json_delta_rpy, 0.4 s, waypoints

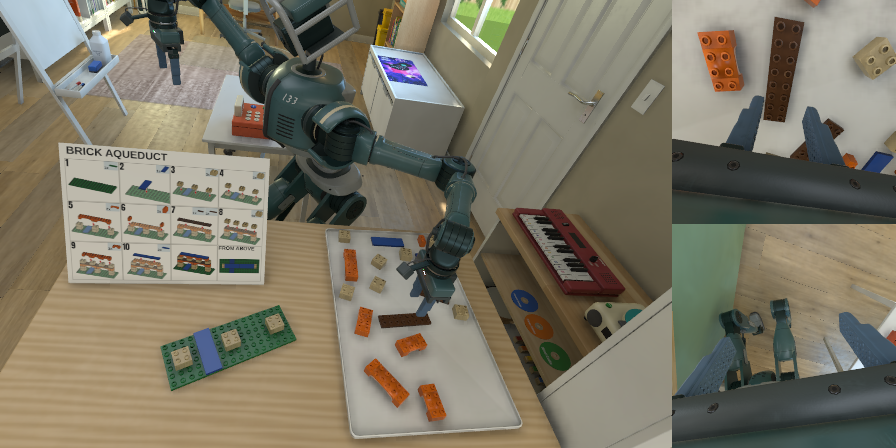R 359 -211 1074, 0 0 -100, 0 -100 0, 110. L 103 658 869, 0 -1 -100, -48 -88 1, 42. Base. Camera 645 895 1526, -52 -54 -66, -80 57 17

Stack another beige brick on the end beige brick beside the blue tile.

{"right": {"position": {"x": 0.0, "y": 0.2, "z": -0.1}}, "left": {"position": {"x": -122.8, "y": 56.7, "z": -21.0}, "rotation": {"roll": 0.5, "pitch": 0.3, "yaw": -9.7}}, "base": {"forward": -0.1, "left": 0.0, "turn_left": 0.0}}
